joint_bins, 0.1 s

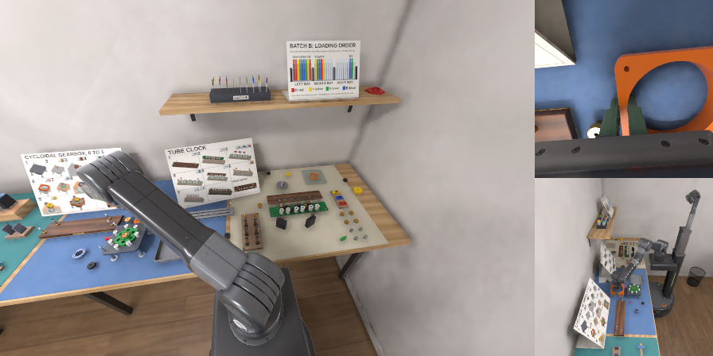R joints -53 72 42 0 66 53, 539 522 18, 0 0 -100, -1 -100 0, 10. Torso joints 495. Base. Head -9 41. Camera -85 -9 723, 74 -11 -66, -15 -99 0

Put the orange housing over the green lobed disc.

128 125 128 128 131 128 0 128 128 128 128 128 128
